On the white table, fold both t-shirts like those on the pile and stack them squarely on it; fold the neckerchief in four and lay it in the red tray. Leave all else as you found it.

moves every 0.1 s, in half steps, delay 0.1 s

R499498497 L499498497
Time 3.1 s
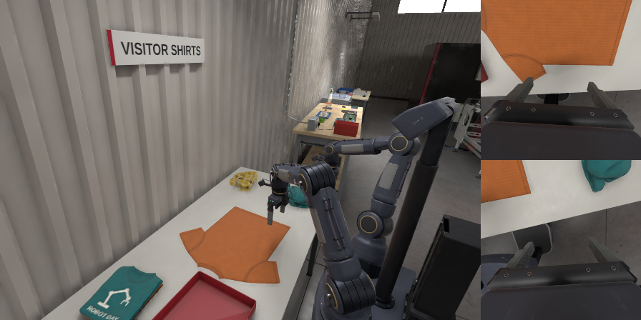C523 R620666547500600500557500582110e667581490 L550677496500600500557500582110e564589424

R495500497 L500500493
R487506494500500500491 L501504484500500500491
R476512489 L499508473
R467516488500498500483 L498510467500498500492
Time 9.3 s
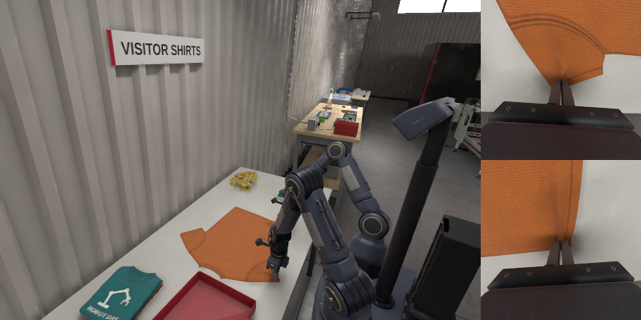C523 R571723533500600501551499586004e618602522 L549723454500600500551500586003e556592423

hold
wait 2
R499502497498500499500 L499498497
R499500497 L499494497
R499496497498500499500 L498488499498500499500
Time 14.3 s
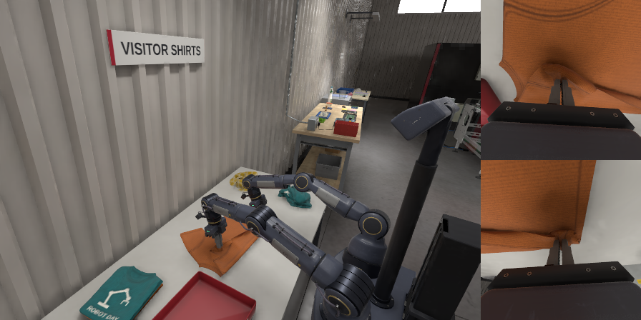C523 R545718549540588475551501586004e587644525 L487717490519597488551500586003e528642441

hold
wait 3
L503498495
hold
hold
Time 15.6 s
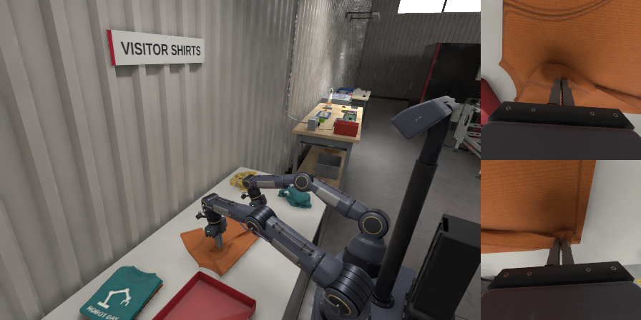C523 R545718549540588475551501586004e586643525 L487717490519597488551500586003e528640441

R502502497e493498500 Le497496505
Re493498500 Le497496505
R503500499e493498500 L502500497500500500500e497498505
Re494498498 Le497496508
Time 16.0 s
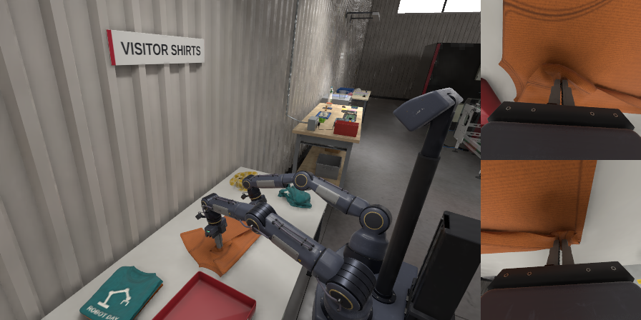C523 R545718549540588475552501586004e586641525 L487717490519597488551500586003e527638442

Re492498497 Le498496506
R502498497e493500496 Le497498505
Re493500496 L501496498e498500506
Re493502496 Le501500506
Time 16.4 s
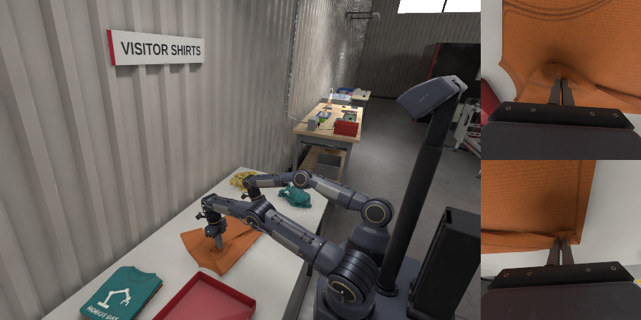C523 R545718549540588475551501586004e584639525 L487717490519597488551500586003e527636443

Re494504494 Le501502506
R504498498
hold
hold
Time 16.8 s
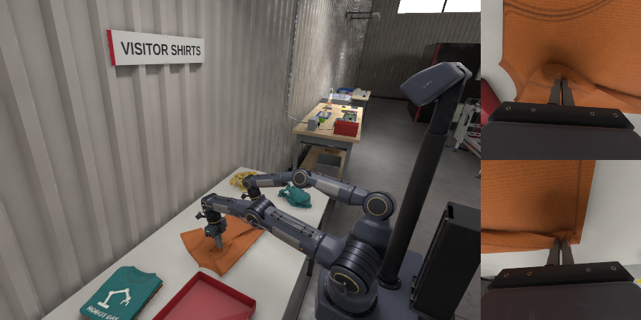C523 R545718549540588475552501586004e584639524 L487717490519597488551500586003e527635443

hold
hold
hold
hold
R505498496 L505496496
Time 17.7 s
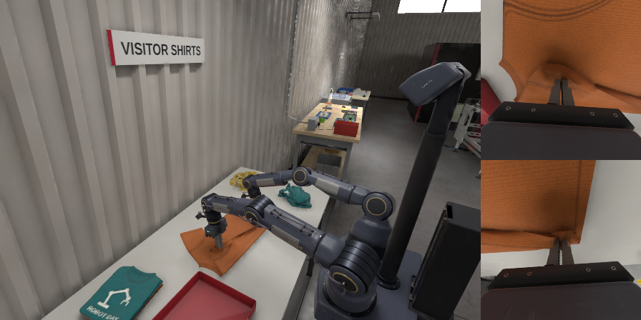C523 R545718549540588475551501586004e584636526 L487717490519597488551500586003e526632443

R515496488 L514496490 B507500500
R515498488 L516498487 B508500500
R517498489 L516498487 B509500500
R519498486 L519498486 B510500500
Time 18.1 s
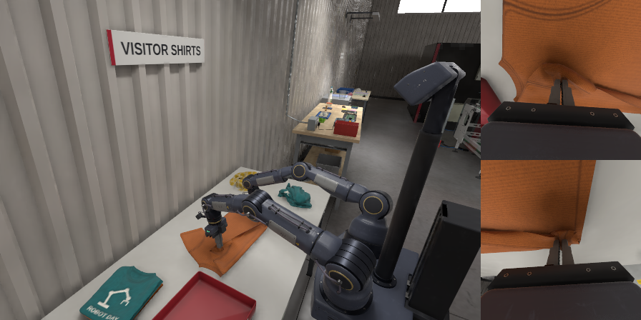C523 R545718549540588475551501586004e583630529 L487717490519597488551500586003e523625444

R522496486 L520498484 B511500500
R523498484 L523498484 B513500501
R524498482 L524498482 B514500501
R523498484 L523498484 B514500500
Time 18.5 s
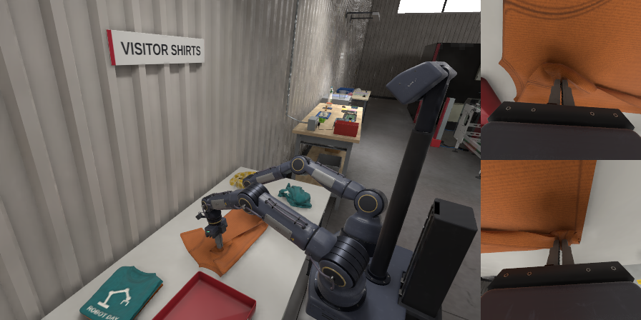C523 R545718549540588475551501586004e581624534 L487717490519597488551500586003e519619445

R527498482 L525496481 B514500500
R528498480 L528498480 B515500500
R528498480 L528498480 B516500500
R528498480 L528498480 B517500500
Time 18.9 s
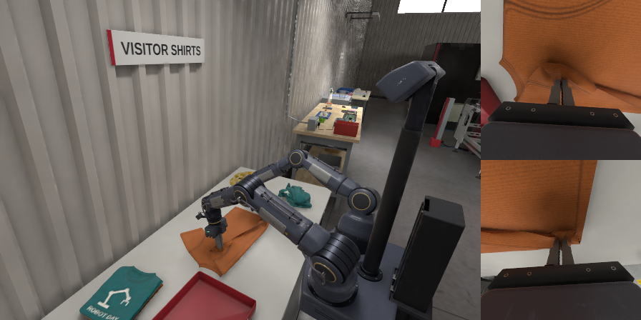C523 R545718549540588475551501586004e579618538 L487717490519597488551500586003e515612447

R528498480 L528498480 B516500500
R530498479 L529498478 B517500500
R530498479 L530498477 B517500501
R528498480 L529498478 B517500501
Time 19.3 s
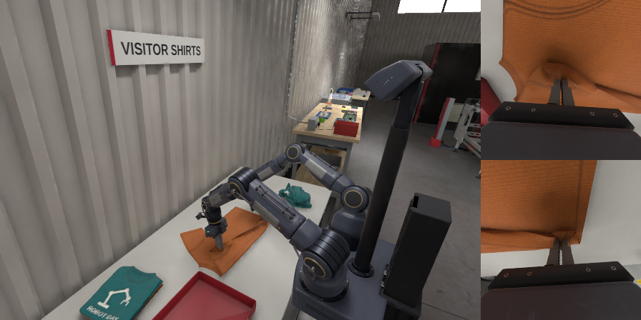C523 R545718549540588475551501586004e575612543 L487716490519597488551500586003e510606449

R529498478 L530498479 B517500500
R532496478 L530498479 B518500500
R529498478 L528500480 B517500500
R528498480 L528498480 B517500500
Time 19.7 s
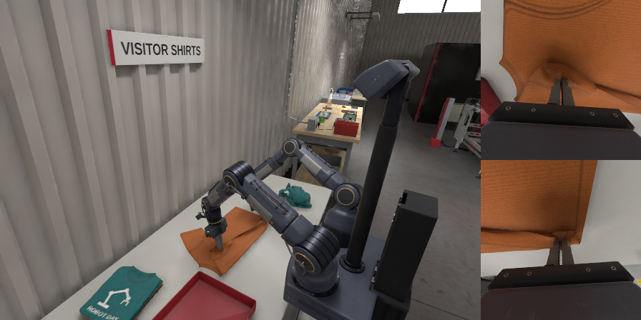C523 R545718549540588475551501586004e572608547 L487717490519597488551500586003e505602451

R528498480 L528498480 B516500500
R528498480 L528496480 B516500501
R527500482 L526498479 B515500501
R525498483 L525498481 B515500500
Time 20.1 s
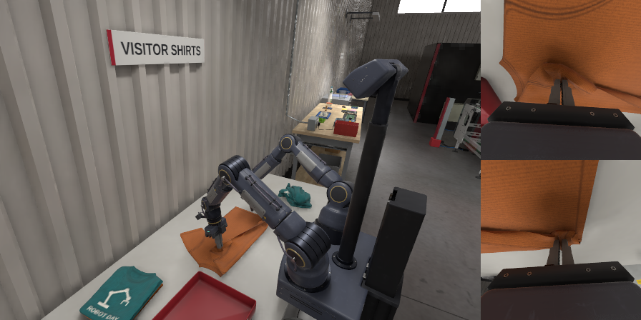C523 R545718548540588476551501586004e568604551 L487716489519597488551500586003e501598454

R523498484 L524500482 B514500500
R524498482 L524498482 B514500500
R523498484 L521498483 B513500500
R519498486 L519498486 B511500500
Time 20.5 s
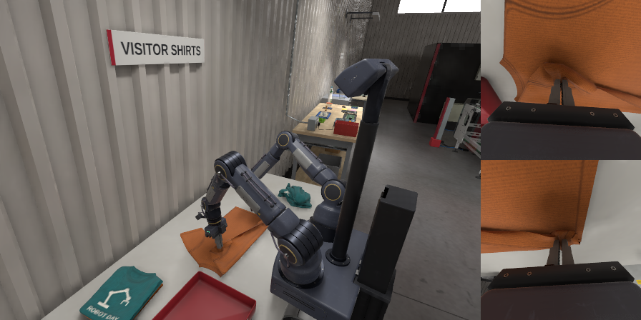C523 R545718549540588475551501586004e565601554 L487716489519597488551500586003e497595456

R519498486e508498506 L519498486 B510500500
R516498487 L518500488 B509500500
R515498488 L514500490 B509500500
R511500491 L511498491 B508500500
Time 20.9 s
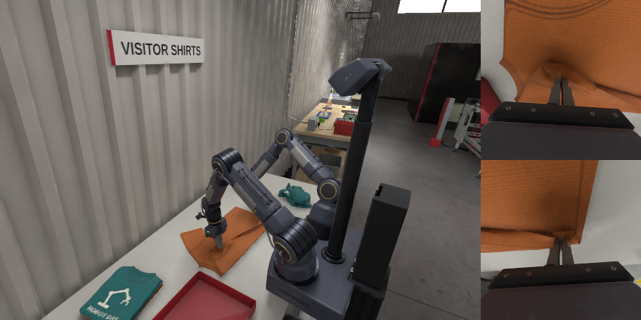C523 R545718549540588475551501586004e563600557 L487717490519597488551500586003e495593458

R510500492 L510498492 B506500500
R510498492 L510498492 B505500500
R509498494 L507498493 B503500500
R505498496 B502500500
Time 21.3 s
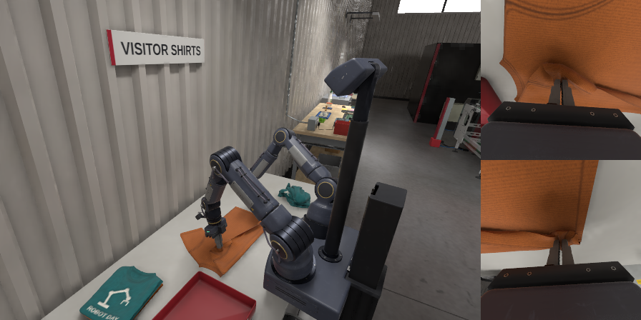C523 R545718549540588475551501586004e562599558 L487716490519597488551500586003e494592459

L502500497
hold
hold
R504496498 L504494498
L508490496498500499500
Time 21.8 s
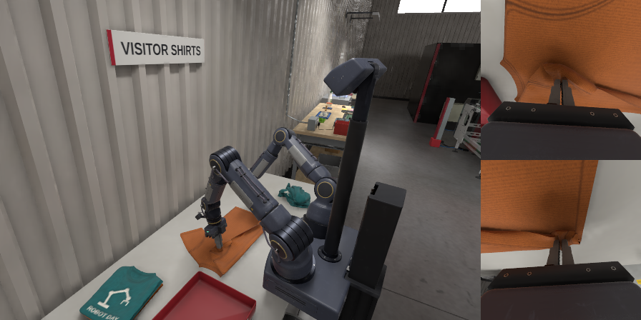C523 R545718549540588475551501586004e562599558 L487716489519597488551500586003e494592459

R507494497 L511486495499500497500
R508492496499500497500 L512484493498500496500
R511488495 L514480490498500496500
R511488495 L517478489498500496500
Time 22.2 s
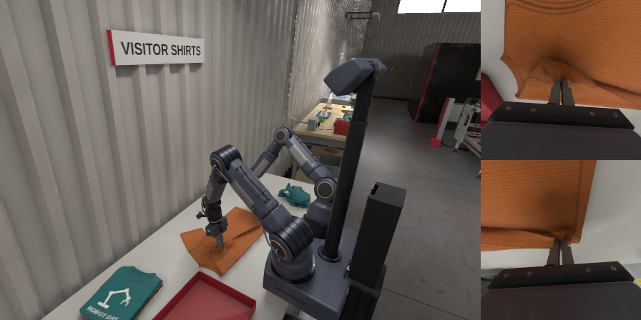C523 R546717548541588475551500586004e563598558 L489714489521597487551500586003e494590458

R513488494498500499500 L521476490498500496500
R513488494498500496500 L522474488497502493500
R516488494 L523472487496502492500
R517486492499500497500 L527470484496500492500
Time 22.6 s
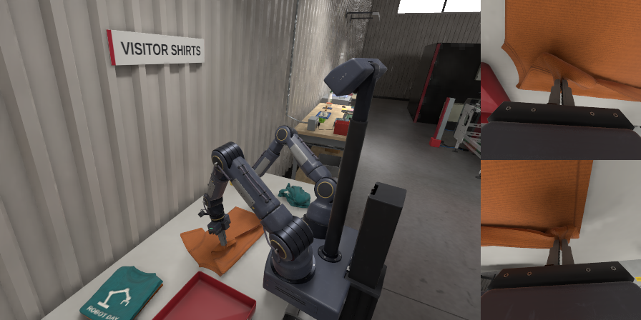C523 R549714547543587474551500586004e564596558 L493709486525596485552500586003e496586455

R518488491498500496500 L530468484496500492500
R519488489498500496500 L531470482496500492500
R521492490498500496500 L532472481495500489500
R521494490497500493500 L535474480493500488500
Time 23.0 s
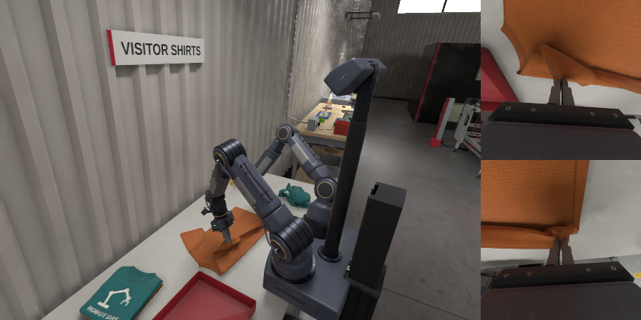C523 R552712545545585473551500586004e566594557 L499702483530594482551500586003e498582452

R524496489496500492500 L536476478492500487500
R526496486496500492500 L540478476492500487500
R527496484494500491500 L541478474493500486500
R525498483495500489500 L542478473491500484500
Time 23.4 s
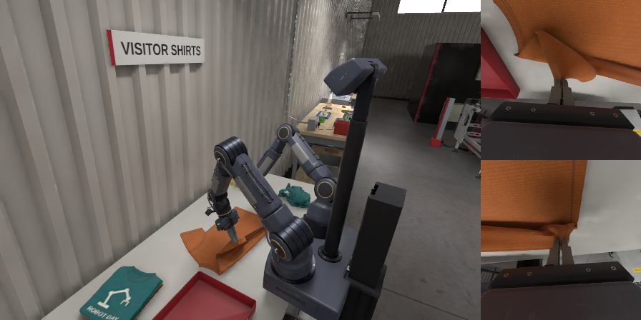C523 R558711543550581470551500586004e566595558 L508697478540589476551500586003e499580450

R524498485495500489500 L541480474489500483500
R523498487494500491500 L534484477491500484500
R518498491494500491500 L525490483491500484500
R512498493494500491500 L517492489491500484500
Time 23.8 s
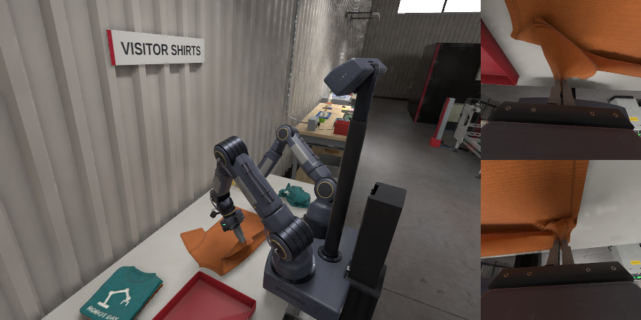C523 R562711540555577467551500586004e565596558 L515694474549582471551500586003e498580449

R504500498495500489500 L504498498493500486500
R498500499495500489500 L493504503492500487500
R494500501493500488500 L482512509492500487500
R492500504493500488500 L474516514492500487500
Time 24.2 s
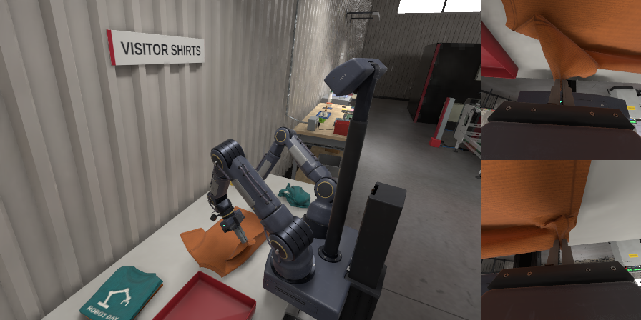C523 R563711540561571464551500586004e562600559 L515694474557575466551500586003e494586452

R491502506493500488500 L469520518493500488500
R490502508495500489500 L465522520493500488500
R490502508494500491500 L466524518493500486500
R490502508492500490500 L469524518492500487500
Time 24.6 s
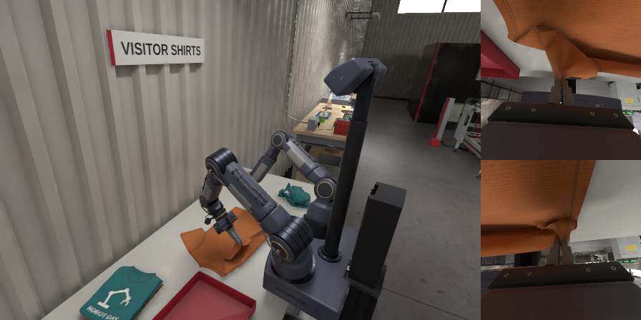C523 R560712542566564461551500586004e559606560 L508698478564567462551500586003e488598458

R490502508494500491500 L473524516493500488500
R491502506496500492500 L477524513494500491500
R492504504497500493500 L479524510496500492500
R492506504497500493500 L482524509497500493500
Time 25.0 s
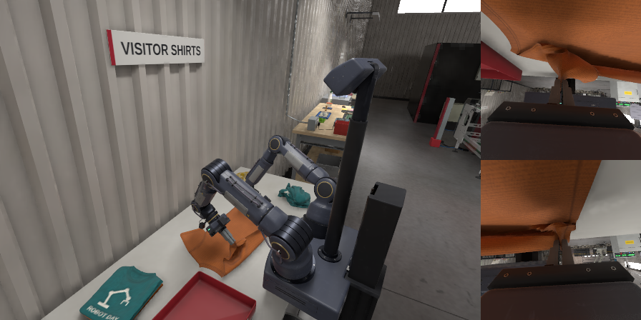C523 R558712544570558458551500586004e556612560 L502704482569559459551500586003e485610462

R492506504497500493500 L484524509497500493500
R492506504498500496500 L486524507496500495500
R493506503498500496500 L489522505496502495500
R494506501498500496500 L491522503496500495500
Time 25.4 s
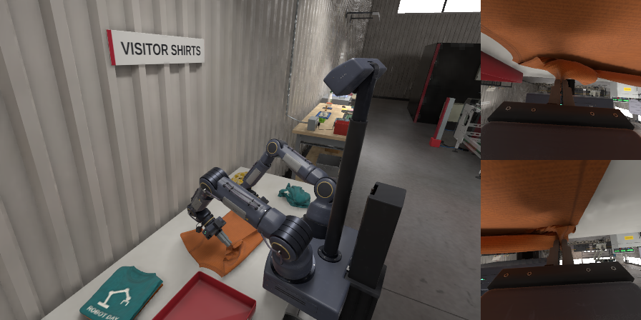C523 R556714545572554457551500586004e554616560 L498709484572555457551500586003e483619464

R494506501498500496500 L492518504498500496500
R496506502 L492516504498500496500
R496504502499500497500 L493514503
R497504501 L494514501499500497500
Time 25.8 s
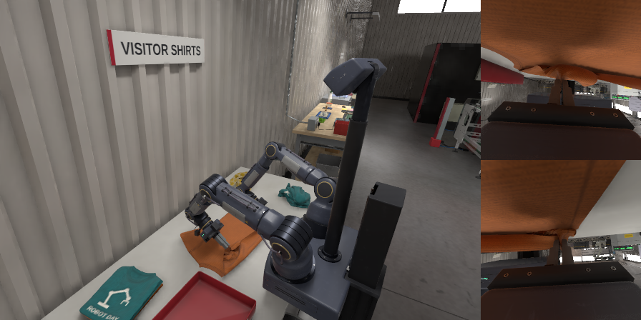C523 R555716546574551456552500586004e553620560 L496713485573551456552500586003e483626466

R497502501498500499500 L497508501499500497500
L500506500
R501500498 L500504500
hold
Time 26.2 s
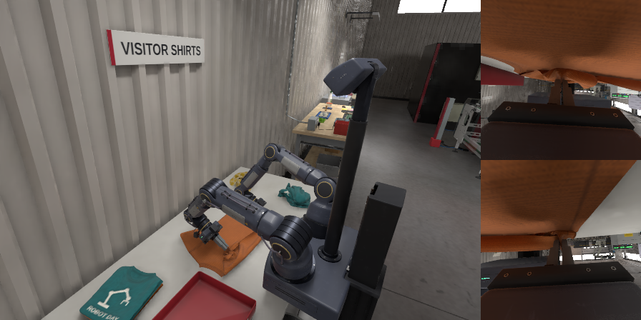C523 R554716546574550455552500586004e552621560 L495715486574550456552500586003e483629466

hold
hold
R501500503 L493498500
R498498506499500497500 L486498503
R497498508 L485500504
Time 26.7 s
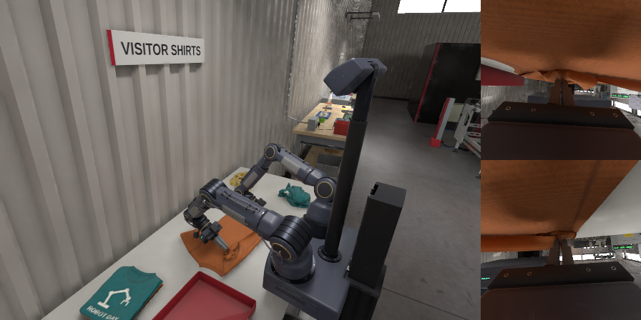C523 R554716546574550455552500586004e552622560 L494715486574550456552500586003e483631466

R497500508499500497500 L486500503
R498500506 L486500503
R498500506498498499500 L486500503
R498498506498498499500 L489500502
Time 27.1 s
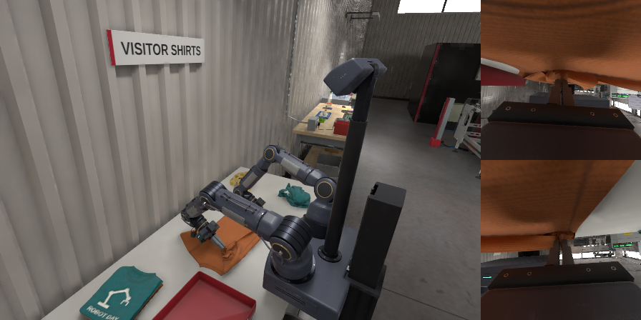C523 R553716548575548455552500586004e551624560 L491715487574550456551500586003e483634467

R498498506499500497500 L489500502
R499500504499500497500 L489500502
R499500504499500497500 L492500502498500499500
R499498504499500497500 L492500502
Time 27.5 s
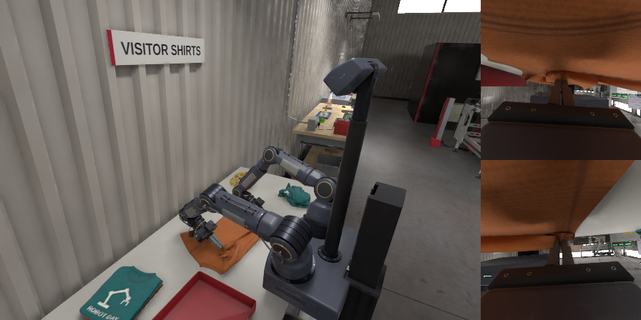C523 R552716550576547455551500586004e551626560 L488716488574550456551500586003e483637467

R499500504498500499510 L492500502500500500510
R501500503498500499503 L494500501501500503505
R499500502498498499510 L497500501501500503511
L497500501
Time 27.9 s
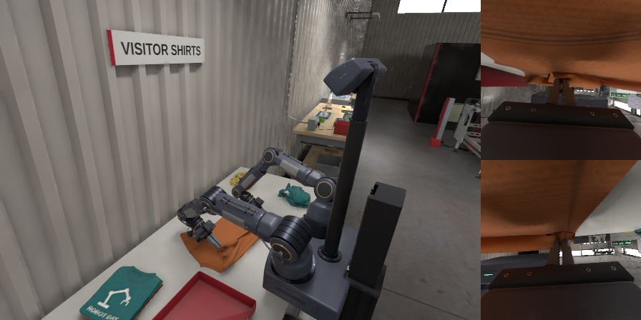C523 R552717551576545454552500586004e551627560 L487716489574550456551500586013e483638467

R500500500500500500518 L497500501502500501512
R499500502 L498500499
R499500502502500501512 L500500500501500503511
L500502500
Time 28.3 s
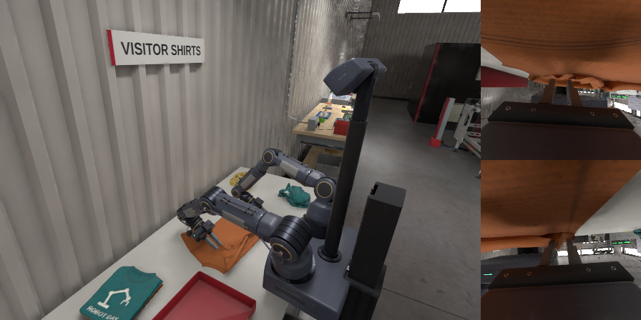C523 R551717551577545454551500586029e550628560 L486716489574551456551500586029e483638467

R499500502500500500506 L497500501501500503505
R496500502 L496500502502500504500
R496498502 L493498503504500505500
R493498503502500501500 L492498504506500509500
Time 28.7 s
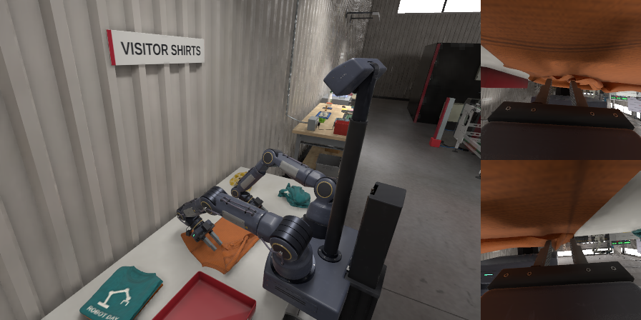C523 R551717552577545454551500586036e550628560 L485717490572553456551501586035e483638467

R489498505 L489498505506500509500
R486498507 L487498506506500509500
R483498508501500503504 L483498508507500512504
R483498508502500504500 L484496509508500513500
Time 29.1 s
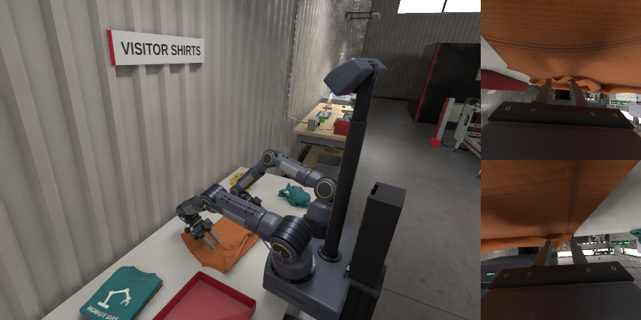C523 R548717554576546454551500586036e549630559 L482717492569560459551500586035e483634467

R482496509504500505500 L484496509508500513500
R482494509507500512500 L482494509509500516500
R481490511509500516500 L483492511511500517500
R479486513511500517500 L483486511511500517500
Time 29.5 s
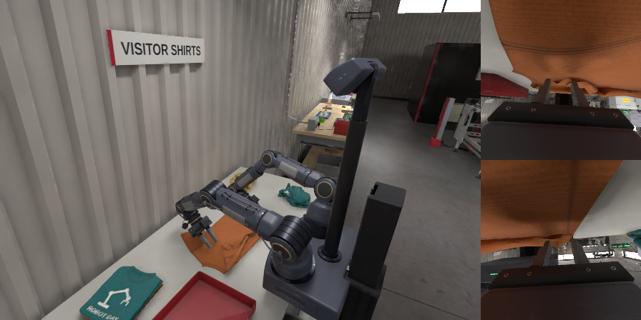C523 R544716556573552456551500586040e550627559 L478716494562569463551500586039e483628467

R478484512511500517500 L482484509509500518500
R475480512511500517500 L481480511511500519500
R474476514511500519500 L479476513511500519500
R471472514511500519500 L479472513512500518500
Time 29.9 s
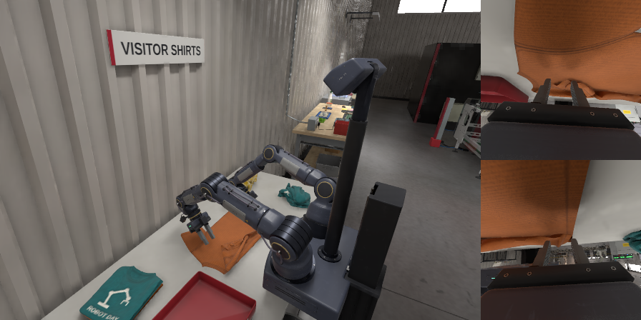C523 R538713559566564461551500586040e551619558 L474712497552579469551500586039e484619465

R471470514511500517500 L479470513512500518500
R471468514511500517500 L479468513509500518500
R468466515511500517500 L477466513509500518500
R467462517511500517500 L476464515512500518500
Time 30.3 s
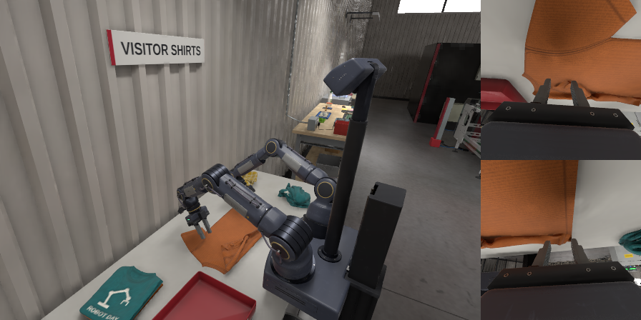C523 R532706562557575466551500586040e553610557 L469706500541588475551500586039e486609463

R467464517511500517500 L477466513511500517500
R482476509507500512500 L488478507505500511500
R493490503 L496490502
L501498498
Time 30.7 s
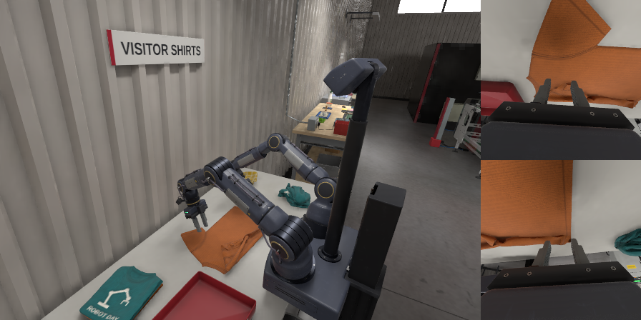C523 R526701565549582471551500586040e555606556 L465701502532593480551500586039e488604462

R501500498
hold
hold
B496500500
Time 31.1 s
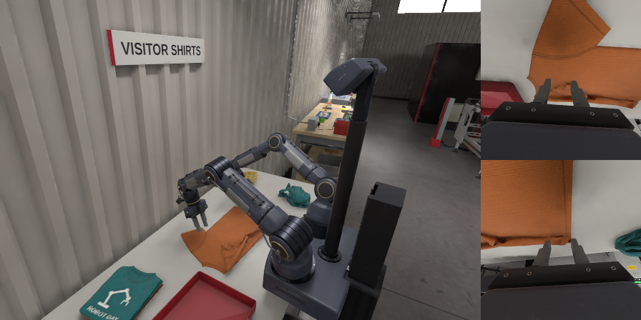C523 R526701565549582471551500586040e555606556 L465701502532593480551500586039e488604462

B485500500
B469500500
B455500500
B446500500
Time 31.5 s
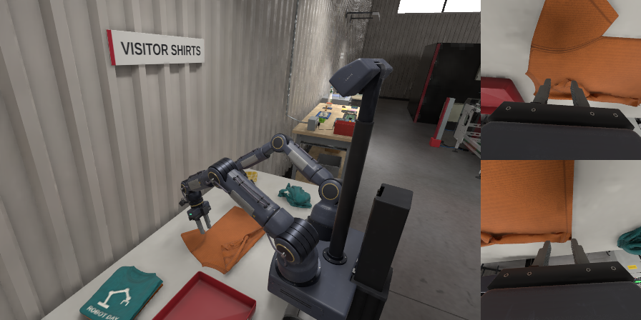C523 R536701559550582471551500586040e565605549 L475701496533592480551500586039e498603455

B445500500
B449500500
B459500500
B473500499
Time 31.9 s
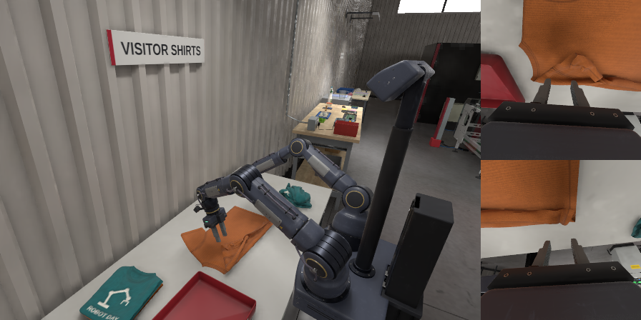C523 R554701546549582471551500586040e582606538 L493700483532593480551500586039e515604443

hold
hold
hold
hold
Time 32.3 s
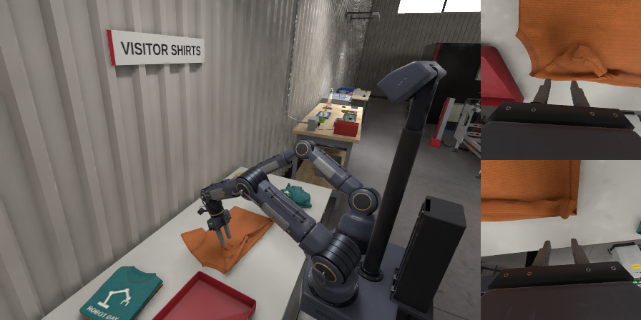C523 R555701546550582470552500586040e584606536 L494701483533592480551500586039e517605442

hold
hold
hold
hold
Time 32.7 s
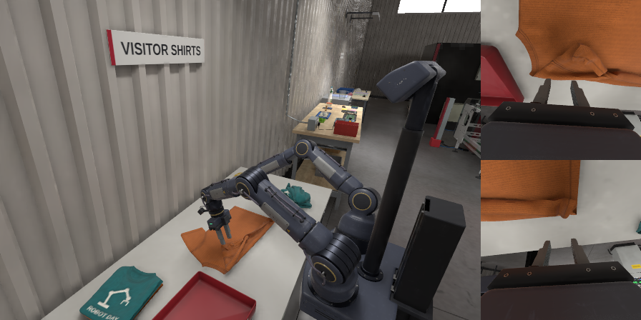C523 R556701545549582471552500586040e585606536 L495701482532593480551500586039e517604442

R503502499502500504500 L502502501502500504500
R502506501506500509500 L502506504504500505500
R501510503509500516500 L504512508506500509500
R501514506513500521500 L504520512508500513500
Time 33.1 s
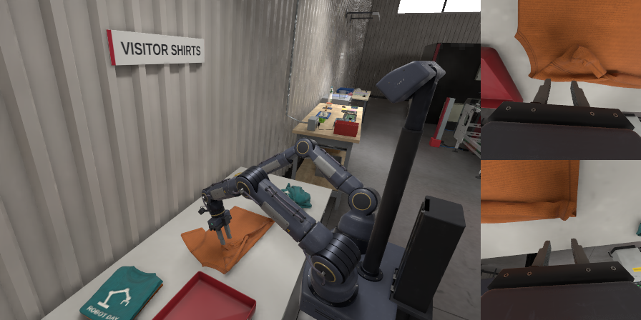C523 R556702546544586474552500586040e586603536 L495702483529594483551500586039e518603442

R501518506515500524500 L504522515509500516500
R501520506515500524500 L504522515509500516500
R501520506514500526500 L503522517511500517500
R503520507516500527500 L503524517511500517500
